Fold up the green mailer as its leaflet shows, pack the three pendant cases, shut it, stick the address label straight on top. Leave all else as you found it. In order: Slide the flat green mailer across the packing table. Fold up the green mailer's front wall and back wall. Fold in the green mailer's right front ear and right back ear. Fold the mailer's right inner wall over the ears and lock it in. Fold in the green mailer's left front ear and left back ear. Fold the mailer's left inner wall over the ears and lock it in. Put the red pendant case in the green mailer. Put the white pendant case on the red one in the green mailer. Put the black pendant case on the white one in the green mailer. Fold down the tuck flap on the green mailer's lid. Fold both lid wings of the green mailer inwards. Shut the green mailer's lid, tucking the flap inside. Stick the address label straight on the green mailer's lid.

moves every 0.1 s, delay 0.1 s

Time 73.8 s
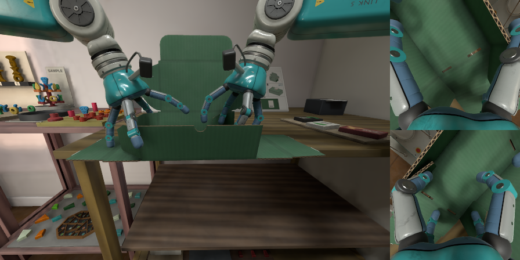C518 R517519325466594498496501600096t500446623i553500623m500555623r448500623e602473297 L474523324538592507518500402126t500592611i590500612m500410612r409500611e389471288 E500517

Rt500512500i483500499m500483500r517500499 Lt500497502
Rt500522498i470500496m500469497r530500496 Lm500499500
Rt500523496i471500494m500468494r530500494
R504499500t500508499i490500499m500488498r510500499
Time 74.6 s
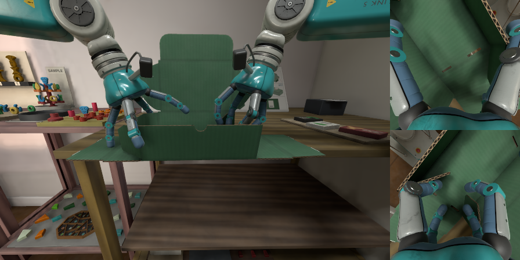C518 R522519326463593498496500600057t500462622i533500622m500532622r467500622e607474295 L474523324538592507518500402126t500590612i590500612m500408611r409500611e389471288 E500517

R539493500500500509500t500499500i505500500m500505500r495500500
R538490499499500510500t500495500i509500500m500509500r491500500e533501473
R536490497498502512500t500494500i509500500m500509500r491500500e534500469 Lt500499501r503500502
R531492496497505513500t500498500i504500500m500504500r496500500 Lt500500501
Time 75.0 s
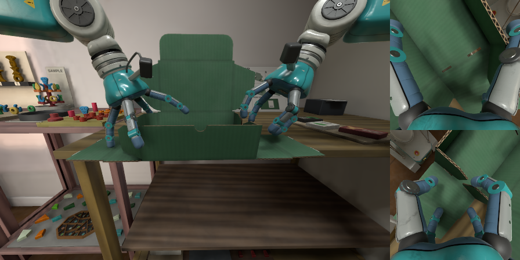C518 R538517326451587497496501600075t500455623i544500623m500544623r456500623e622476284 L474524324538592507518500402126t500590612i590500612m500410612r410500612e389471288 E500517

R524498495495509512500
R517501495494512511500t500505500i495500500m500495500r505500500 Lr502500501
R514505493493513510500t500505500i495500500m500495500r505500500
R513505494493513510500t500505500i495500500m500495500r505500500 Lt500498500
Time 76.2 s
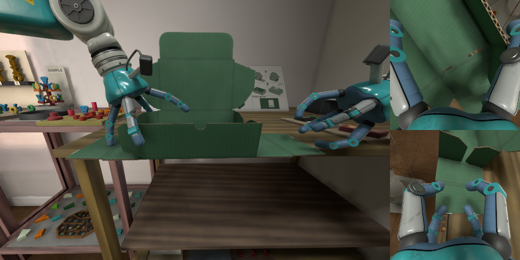C518 R560519320418556513536533587052t500468623i533500622m500533622r468500622e644479253 L474523324538592507518500402126t500590611i590500612m500410612r410500611e389470288 E500517

R512505494494513511500t500511500 Lm500502501
R513504494493513511500t500511500i488500500m500488500r512500500
R513504493493512510500t500506500i495500500m500495500r506500500 Lt500499501
R512504493493512510500t500505500i495500500m500495500r506500500
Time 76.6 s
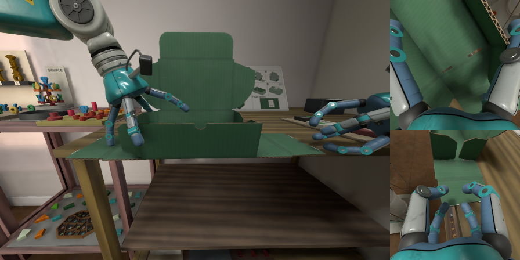C518 R566521318414543525547550573032t500478623i524500623m500524623r477500624e647479244 L474523324538592507518500402126t500591611i590500612m500409611r409500611e389470288 E500517

R512505494493513510500t500505500i495500500m500495500r506500500
R511504495494512510500t500505500i495500500m500495500r506500500 L500503499
R508503495496509507500t500505500i495500500m500494500r506500500 Lr501500501
R505502497497505505500i494500500m500494500
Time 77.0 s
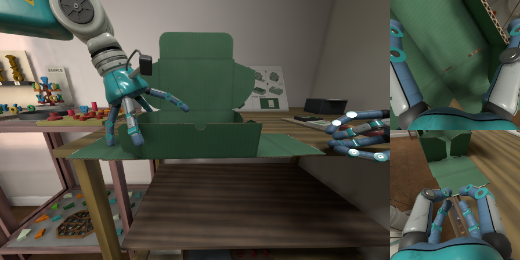C518 R571523316414534537550564558020t500485623i518500623m500518623r484500624e649479236 L474523324538592507518500402126t500591611i590500612m500409611r409500611e389470288 E500517

R502500499499502502500t500506497i491500496m500491496r509500495 Lt500498501
Rt500512493i483500490m500483490r518500489
Rt500499500i499500500m500499500r499500500
R500499500500500500500m500504503r495500503
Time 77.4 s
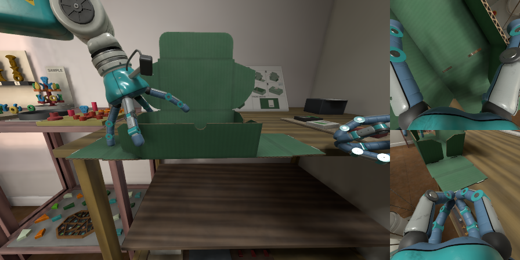C518 R572524315414531541550567554003t500492621i508500620m500508620r493500620e649480234 L474523324538592507518500402126t500590611i590500612m500409611r409500612e389470288 E500517

R499502500500500501500
R497512499502500504500
R493521499504500508500i501500501
R486527499505499511500 Lt500500501
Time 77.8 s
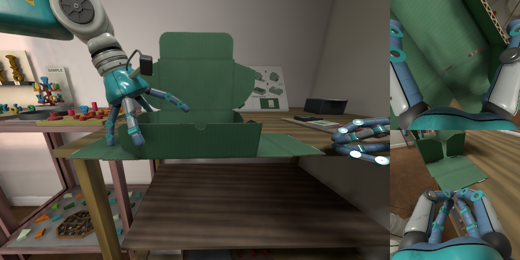C518 R572526315413529541549568555010t500488623i511500623m500511623r489500623e649484234 L474523324538592507518500402126t500590611i590500612m500409611r409500612e389470288 E500517

R479522499506498511500e487560496
R475503499505496509500e487544499
R478484500503494507500e493518506
R485473501502494504500
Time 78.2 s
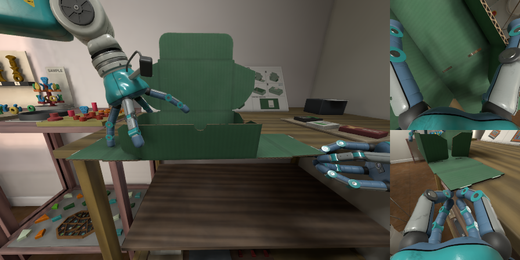C518 R564534315409512540536570562010t500488623i512500623m500512623r489500623e645506232 L474523324538592507518500402126t500591611i590500612m500409611r409500612e389471288 E500517

R489469501501493503500t500497500i504500500m500503500r496500500 Lr501500500
R488469503501489503500i505500500
R484471504501485503500t500493501i508500500m500506500r493500500 Lt500498500
R482474505500484502500t500492501i505500500m500505500
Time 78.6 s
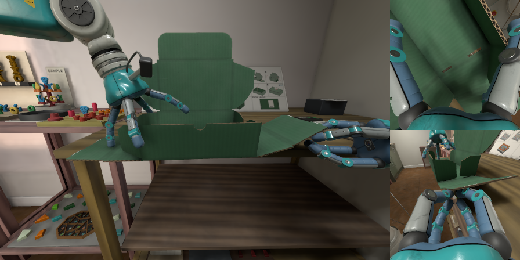C518 R558522315404506528524571567013t500487622i514500623m500513623r486500623e645504239 L474523324538592507518500402126t500591611i590500612m500409611r410500612e389471288 E500517

R480479505500485502500t500490501i506500500m500507500r494500500
R476486505500486503500t500490501i505500500m500506500r495500500
R474492505500488503500t500489500i506500500m500507500r494500500e484508531
R472495504500491502500t500489500i506500500m500506500r494500500e484506528 Lr499500500
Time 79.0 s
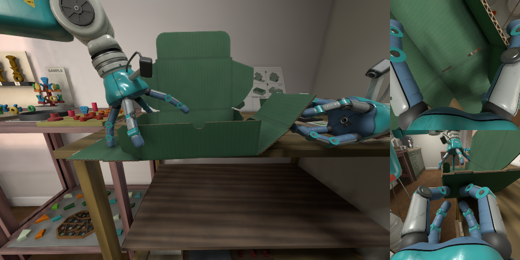C518 R549513316400502506505571570029t500478623i520500623m500520623r480500623e640505252 L474523324538592507518500402126t500590611i590500612m500410611r410500612e389470288 E500517

R471495503501494500500t500489500i507500500m500507500r493500500 Lt500500501
R472496501501497496500
R477496501500499492500
R485497500500500487500t500501500i497500499m500496499r504500499
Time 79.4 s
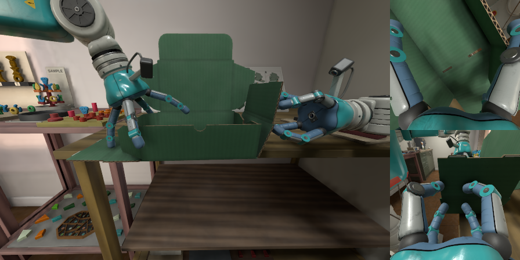C518 R537512317400502495498571571048t500466623i527500623m500527623r473500623e634507262 L474523324538592507518500402126t500591611i590500612m500410611r409500611e389471288 E500517

R492498500500500483500t500515496i482500493m500481493r519500493
R495498500501500482500t500527489i467500481m500467481r533500481 Lr501500500
R496498500501500482500t500530484i464500474m500465474r535500474
R496498500500500481500t500491505i518500507m500518507r482500507
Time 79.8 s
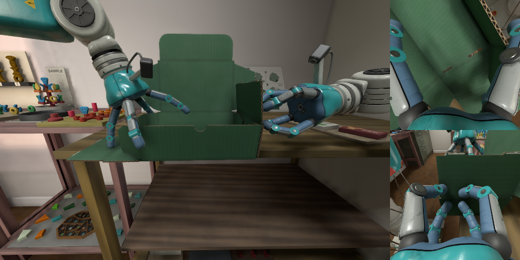C518 R532512317403524495514569571019t500479619i511500616m500511616r489500616e634495268 L475523324538592507518500402126t500591611i590500612m500410611r409500611e389471288 E500517

R497498500500500483500t500478511
R497498500501500487500t500479510
R497498498500500492500t500485505
R497499498500500496500t500488504i509500503
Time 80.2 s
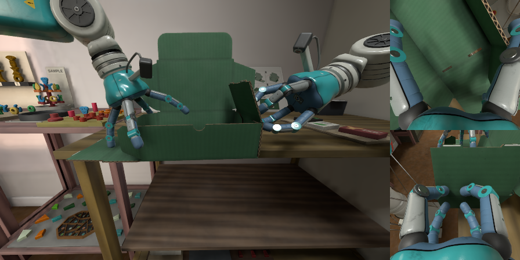C518 R531512318412546496530563572036t500476622i522500621m500525622r475500622e633483273 L474524324538592507517500402126t500591611i590500612m500410611r410500612e389471288 E500517

Ri508500502 Lt500498502
Rt500492502i507500502 Lm500499500
Ri506500501 Lt500497502
R496500499500500498500t500493500i507500501m500502500r498500500e497495504
